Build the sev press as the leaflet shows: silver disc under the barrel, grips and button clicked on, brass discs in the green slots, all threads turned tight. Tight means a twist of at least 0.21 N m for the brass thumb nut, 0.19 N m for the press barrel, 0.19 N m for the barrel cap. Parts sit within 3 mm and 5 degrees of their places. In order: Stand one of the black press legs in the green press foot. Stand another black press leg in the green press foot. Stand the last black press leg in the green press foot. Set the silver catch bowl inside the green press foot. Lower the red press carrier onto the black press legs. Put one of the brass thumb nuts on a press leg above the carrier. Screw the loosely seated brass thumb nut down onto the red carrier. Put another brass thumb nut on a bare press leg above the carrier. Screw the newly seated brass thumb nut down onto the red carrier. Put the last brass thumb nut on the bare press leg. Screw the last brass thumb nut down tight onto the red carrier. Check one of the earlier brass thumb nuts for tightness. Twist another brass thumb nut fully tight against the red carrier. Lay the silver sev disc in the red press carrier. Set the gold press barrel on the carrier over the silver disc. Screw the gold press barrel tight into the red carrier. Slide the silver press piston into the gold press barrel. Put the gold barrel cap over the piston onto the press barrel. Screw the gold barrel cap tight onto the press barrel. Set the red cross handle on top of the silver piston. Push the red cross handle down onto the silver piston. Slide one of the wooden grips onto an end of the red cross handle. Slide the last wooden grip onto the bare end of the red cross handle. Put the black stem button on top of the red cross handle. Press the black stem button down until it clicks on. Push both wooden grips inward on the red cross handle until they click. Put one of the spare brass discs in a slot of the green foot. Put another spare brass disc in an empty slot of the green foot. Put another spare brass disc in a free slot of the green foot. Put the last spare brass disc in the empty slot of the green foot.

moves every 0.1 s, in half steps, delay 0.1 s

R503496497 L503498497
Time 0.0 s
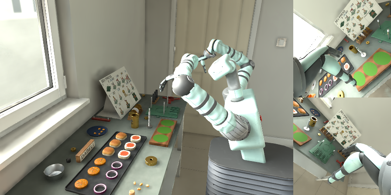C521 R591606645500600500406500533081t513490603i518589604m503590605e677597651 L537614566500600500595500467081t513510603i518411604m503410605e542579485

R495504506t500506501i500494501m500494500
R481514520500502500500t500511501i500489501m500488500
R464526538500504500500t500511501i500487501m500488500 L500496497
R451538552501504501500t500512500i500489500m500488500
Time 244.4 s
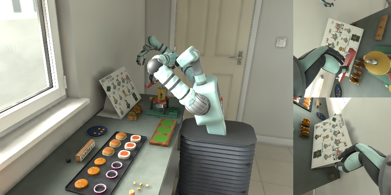C521 R493610725499600500413500451013t513527604i518553605m503553605e573607732 L515624648482596479576500435014t513473604i517446605m504448605e521573570

R504474496500500500500e487484488 L503472497e530450498
R496494499e481500491 L496490499e514476502
R492506500 L492502500e503496503
hold
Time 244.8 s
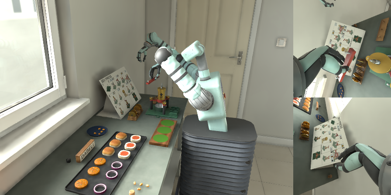C521 R494606725499600500413499450013t513527604i518553605m503553605e571605731 L516620648481596479576500435014t513473604i517446605m504448605e526565569

hold
R507492496500500500500 L507494496
R507492496
B498494506
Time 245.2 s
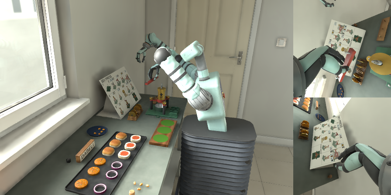C521 R493607725499600500413500450013t513527604i518553605m503553605e571605731 L515620648482596479576500435014t513473604i517446605m504448605e526565569

B494484518
B489472531
B485461542
B483452551
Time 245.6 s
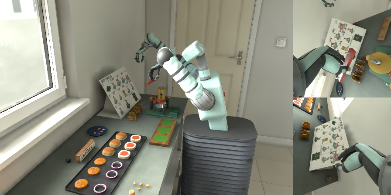C521 R490607723500600501416500446013t513527604i518553605m503553605e569605734 L516621647483596479579500439014t513473604i517446605m504448605e532565570

B481445558
B480441562
B480441563
B482444560
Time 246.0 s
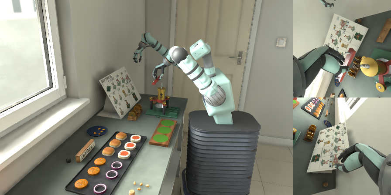C521 R486606721499600500426500432013t513527604i518553605m503553605e560605744 L524620651487596476588501453014t513473604i517446605m504448605e552565576

B483449555
B485457547
B488468536
B492479523
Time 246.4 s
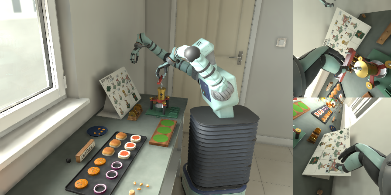C521 R480607718500600500439499421013t513527604i518553605m503553605e549605752 L530620655491596473595500469014t513473604i517446605m504448605e570565585

B496491510
hold
hold
hold
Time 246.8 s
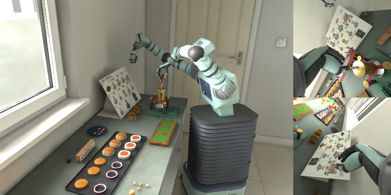C521 R479607716499600500442500418013t513527604i518553605m503553605e546605754 L531620655492596473596500473014t513473604i517446605m504448605e574565587

hold
hold
hold
hold
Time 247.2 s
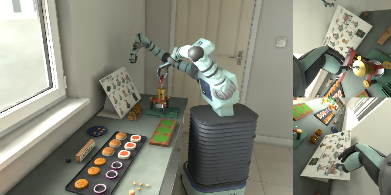C521 R479607716499600500442499418013t513527604i518553605m503553605e547605754 L531620656492596473596500473014t513473604i517446605m504448605e574565588

hold
hold
L503500500496502504500
L504506501490502507500
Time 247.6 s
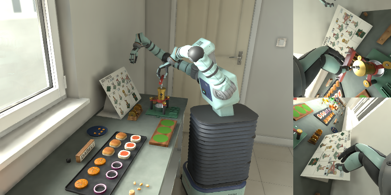C521 R479607716499600500442500418013t513527604i518553605m503553605e547605754 L531620655492596473596500473014t513473604i517446605m504448605e574565588

L507512501485504510500
L507514501482506513500
L506512500483504512500
L506510500489502509500
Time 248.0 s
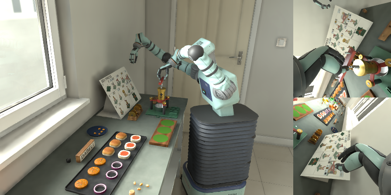C521 R479607716499600500442500418013t513527604i518553605m503553605e547605754 L532623655483591462595505469014t513473604i517446605m504448605e575564594

L504510498
L503512500
L503512500
L503508497
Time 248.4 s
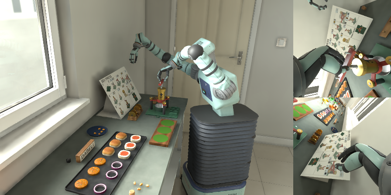C521 R479607716499600500442500418013t513527604i518553605m503553605e547605754 L532627656480589459595507469014t513473604i517446605m504448605e574564595

L503506497
L503506500
L503510500
L503514497t504482493
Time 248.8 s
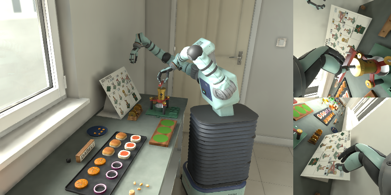C521 R479607716499600500442500418013t513527604i518553605m503553605e547605754 L532628656480589460595507469014t513473604i517446605m504448604e574565596

L501514496499500499500
L501512496m500505500
Lt502482493i500513495m500506499
hold
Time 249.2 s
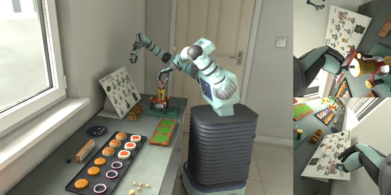C521 R479607716499600500442500418013t513527604i518553605m503553605e547605754 L532629656479589459595507468014t512473604i517446605m503447604e574565597

L503508494
L501496496
L503482497
L501472499
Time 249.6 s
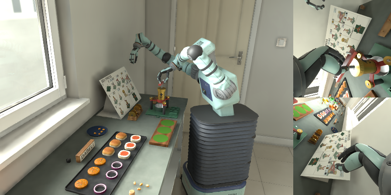C521 R479607716499600500442500418013t513527604i518553605m503553605e547605754 L532628656480589459595507468014t512473604i518446605m503447604e574565596

L504470501
L506480500
hold
hold
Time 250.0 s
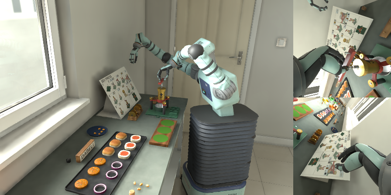C521 R479606716499600500442500418013t513527604i518553605m503553605e547605754 L532624656480589459595507468014t512473604i518446605m503447605e576563596

L501498499
hold
hold
L504498496502498507500e491508497
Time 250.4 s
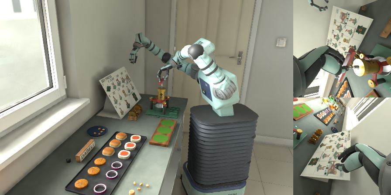C521 R479607716499600500442500418013t513527604i518553605m503553605e547605754 L532624656480589459595506468014t512473604i518446605m503447605e576563596

L504502496502496510500
L503508497502498507500e487512499
L503510497502498504500e483516498
L503512497e484514499
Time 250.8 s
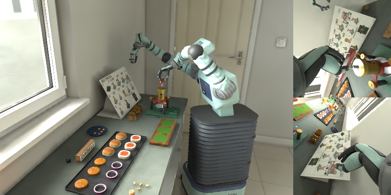C521 R479607716499600500442500418013t513527604i518553605m503553605e547605754 L532625656477588460595511470014t512473604i518446605m503447605e575564596

L503510497
L504508498
L503508500
L501510499
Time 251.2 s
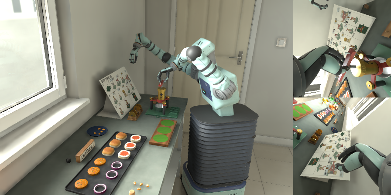C521 R479607716499600500442500418013t513527604i518553605m503553605e547605754 L532628656476588460595512471014t512473604i518446605m503447605e573566596

L503514497
L501514496i499513496m501507498
hold
L501512496
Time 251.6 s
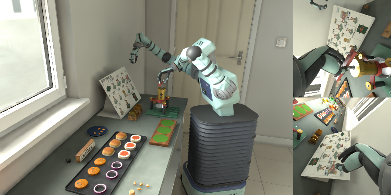C521 R479606716499600500442499418013t513527604i518553605m503553605e547605754 L532629656475588459595513471014t511472603i518445605m503446604e572566596

hold
L501510496
L501496496
L501482499
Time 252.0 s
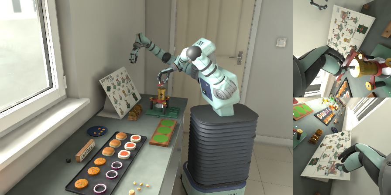C521 R479607716499600500442500418013t513527604i518553605m503553605e547605754 L532629656476588459595513471014t510472603i517445606m503446605e573566596

L501474499
L506470500
L506480500
hold
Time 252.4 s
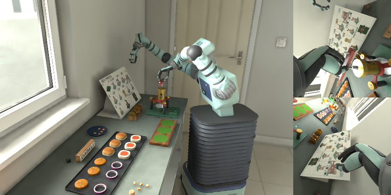C521 R479607716499600500442500418013t513527604i518553605m503553605e547605754 L532624656476588460595512471013t512472603i517445606m504447605e574565596

hold
hold
hold
L504496498
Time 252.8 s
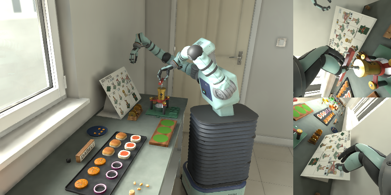C521 R479607716499600500442500418013t513527604i518553605m503553605e547605754 L532624656476588460595512471013t512472603i517445606m504447605e574565596

hold
L503498497t501482494m500506497
hold
hold
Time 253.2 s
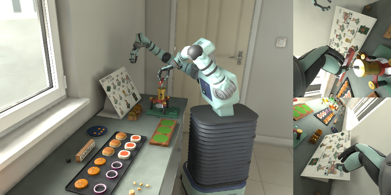C521 R479607716499600500442500418013t513527604i518553605m503553605e547605754 L532624656476588460595512471013t512472604i517445606m504447605e574565595

hold
L506498497500500506500
L506500497499500510500
L506506497499500510500
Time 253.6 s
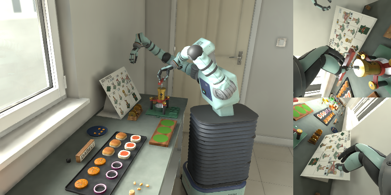C521 R479607716499600500442500418013t513527604i518553605m503553605e547605754 L532625656474588460594515471014t511472604i517445606m504446605e575564596

L503510497
L503512497
L501512499500498500500
L501508499
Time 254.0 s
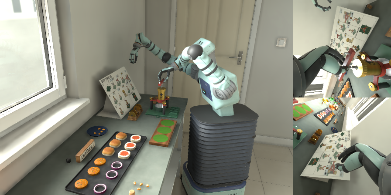C521 R479607716499600500442500418013t513527604i518553605m503553605e547605754 L532627655471587459594517471014t511472604i517445606m504446605e574564597

L504506498
L504512498
L503516497
L501516496
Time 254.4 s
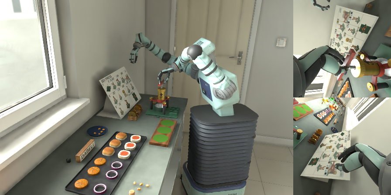C521 R479606716499600500442499418013t513527604i518553605m503553605e547605754 L532629656471586459594518471014t509471603i517445606m503445605e574565598

Lt506483494i500514495
hold
hold
L501498496
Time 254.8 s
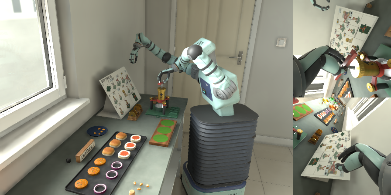C521 R479607716499600500442500418013t513527604i518553605m503553605e547605754 L532629656470586459594519471014t509471603i518445606m503444604e574565598

L501484496
L501476499
L504474501
L506482500
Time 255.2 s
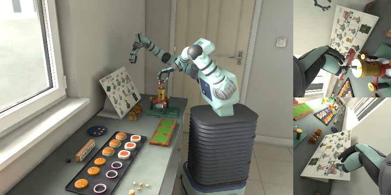C521 R478607716500600500442500418013t513527604i518553605m503553605e547605754 L532626656472587459594517471013t511472604i518445606m504446605e575564597

Lt502482493m500506498
hold
hold
hold
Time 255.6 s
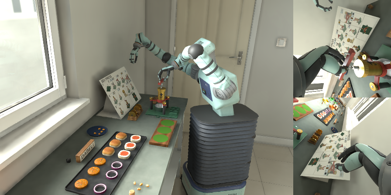C521 R479606716499600500442500418013t513527604i518553605m503553605e547605754 L532625656471587459594517471013t511472604i518446606m504446605e575564597

L503496497500496503500
L503496497499492504500
L504498498499492504500e495506511
L504498498500494503500
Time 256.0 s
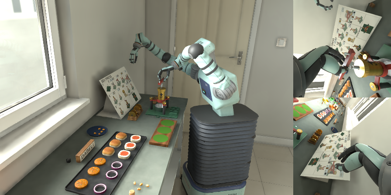C521 R479607716499600500442500418013t513527604i518553605m503553605e547605754 L532625656471586457595519475013t510472604i518446605m504446605e576563599

L501498499500496500500
L501498499e489508500
L503504497e483514498
L503510497e483516498
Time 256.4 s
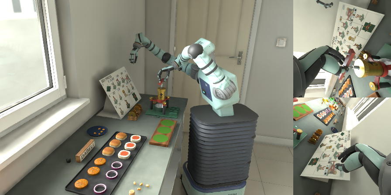C521 R479606716499600500442500418013t513527604i518553605m503553605e547605754 L532625656472586457595519477013t510472604i518446605m504446605e575564599

L503510497t502482493m500507497e486516500
L503506500
L503502500
L504500498
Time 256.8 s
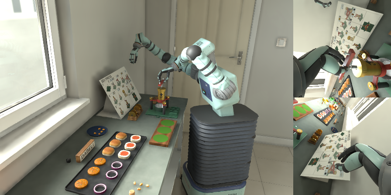C521 R479607716499600500442500418013t513527604i518553605m503553605e547605754 L532628656472586457595519477013t509472604i518446605m503446605e573566600

L503500497
L503500497
hold
Lt502487495i499509497m500506498
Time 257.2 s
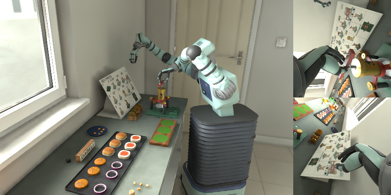C521 R479607716499600500442500418013t513527604i518553605m503553605e547605754 L532628655472586457595519477013t509472604i518446605m503446605e573566600

Lt501495499i500503499m500502499
Lt500501500i500499500m500499500
Lt500501500i500499500m500498500
Lt500502500i500498500m500498500
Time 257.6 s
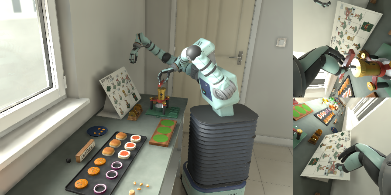C521 R479607716499600500442500418013t513527604i518553605m503553605e547605754 L532628655472586457595519477016t509473604i519444606m503445605e573566600

Lt500502500i500498500m500497500
Lt501507500i500495500m500494500
Lt502508500
Lt503507500
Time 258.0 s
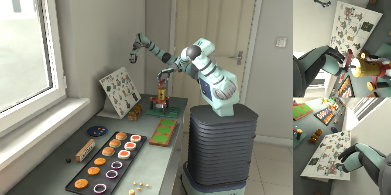C521 R479607716499600500442500418013t513527604i518553605m503553605e547605754 L532628655472586457595519477024t509478604i518441606m503440605e573566600

hold
Lt502502501i499499500
hold
hold
L501498496504502498500
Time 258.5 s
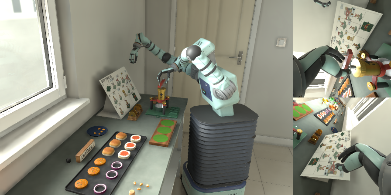C521 R479607716499600500442500418013t513527604i518553605m503553605e547605754 L532628655472586457595519477032t512483605i518438606m503438605e573566600

L500498494511504494500
L500496492517504488500
L498496490521506484500
L497496489525508482500
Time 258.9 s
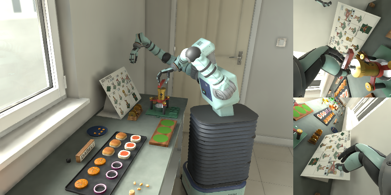C521 R479607716499600500442500418013t513527604i518553605m503553605e547605754 L532628655477591465596515476032t512483605i518438606m503438605e570569591

L497496489528508482500
L497498489528508482500
L497498489526508481500
L498498490522508482500
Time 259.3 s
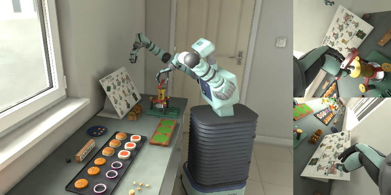C521 R479607716499600500442500418013t513527604i518553605m503553605e547605754 L531629654487598483596508473032t512483605i518438606m503438605e568574581

L498498490519506485500
L501498493515504490500
L501498496510502493500
L501498499506502497500
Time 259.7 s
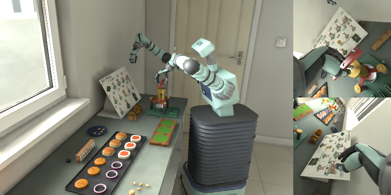C521 R479607716499600500442500418013t513527604i518553605m503553605e547605754 L530629652498600498595501469032t512483605i518438606m503438605e566580572

hold
hold
L503496497
Lt500494500i500506500m500505501
hold
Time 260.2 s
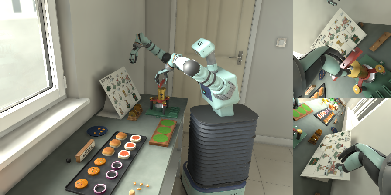C521 R479607716499600500442500418013t513527604i518553605m503553605e547605754 L530629652500600500595500468030t512482605i518439606m503439605e566581571

Lt500494500i500506500m500505500
Lt500494500i500506500m500506500
Li500506500m500506500
Li500507500m500506500
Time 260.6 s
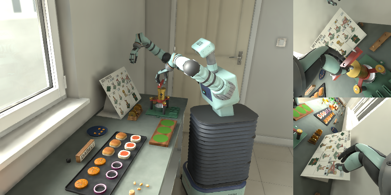C521 R479607716499600500442500418013t513527604i518553605m503553605e547605754 L530629652500600500595500468018t512476605i518446606m503446606e566581571

Lt501494499i500504499m500502499
Lt501486496i500508497m500503498
Lt502478492i499512495m500505497
Lt502478492i499513495m500506497
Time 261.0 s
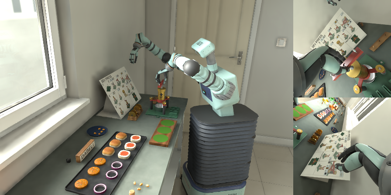C521 R479607716499600500442500418013t513527604i518553605m503553605e547605754 L530629652500600500595500468016t512475605i518448606m503447606e566581571

Lt503477492i499515495m501508497
Lt502478492i500515494
hold
Lm500508497
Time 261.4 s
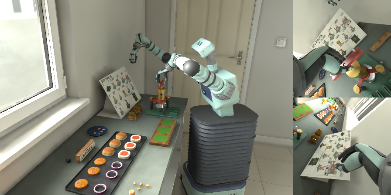C521 R479607716499600500442500418013t513527604i518553605m503553605e547605754 L530629652500600500595500468015t512475605i518448606m504447606e566581571

hold
L504496498499498501500
L504496501495494506500
L504496501490492507500
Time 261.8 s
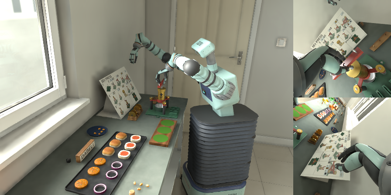C521 R479607716499600500442500418013t513527604i518553605m503553605e547605754 L530629652499600499595501469015t512475605i519448605m504447606e566581571

L504494501489488509500
L504494501489488509500
L504494501492492506500
L504496498496496504500t504478492i498514495
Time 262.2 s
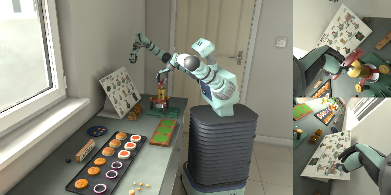C521 R479607716499600500442500418013t513527604i518553605m503553605e547605754 L530628653493599490597505477015t512475605i519448605m504447606e567575578

hold
L503498497
L503500500
L503502500
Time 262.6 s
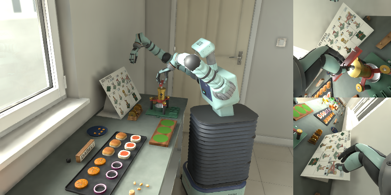C521 R479607716499600500442500418013t513527604i518553605m503553605e547605754 L530629653492599490597506478015t514475605i517448606m504448605e568575578

L503504497
L503506497
L501508499
L501498499
